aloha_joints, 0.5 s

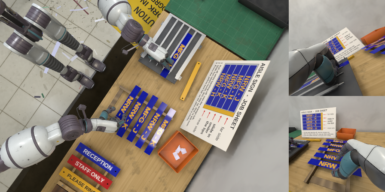R joints 53 59 -76 118 30 -36 88, 565 -103 69, 0 58 -82, 100 1 1, 25, tips 21 27 153, 22 90 155, 9 55 93. L joints 3 28 -13 116 -14 -35 42, 639 239 59, 62 -2 -78, -78 -1 -62, 0, tips 30 -55 100, 25 -68 156, 8 -54 93. Torso joints 564. Base. Camera 670 -18 1041, -4 6 -100, 83 55 0
[0.053, 0.482, -0.235, 2.018, -0.250, -0.608, 0.740, 0.00, 0.030, -0.055, 0.100, 0.025, -0.068, 0.156, 0.008, -0.054, 0.093, 0.927, 1.026, -1.319, 2.068, 0.516, -0.623, 1.539, 0.21, 0.021, 0.027, 0.153, 0.022, 0.090, 0.155, 0.009, 0.055, 0.093, 0.564, 0.000, 0.000, 0.000]

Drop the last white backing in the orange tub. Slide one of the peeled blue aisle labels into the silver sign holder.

[0.058, 0.536, -0.218, 1.975, -0.217, -0.578, 0.762, 0.00, 0.030, -0.055, 0.100, 0.026, -0.058, 0.153, 0.008, -0.054, 0.093, 0.930, 1.027, -1.317, 2.070, 0.517, -0.626, 1.538, 0.21, 0.021, 0.026, 0.153, 0.022, 0.090, 0.155, 0.009, 0.055, 0.093, 0.561, 0.000, 0.000, 0.001]
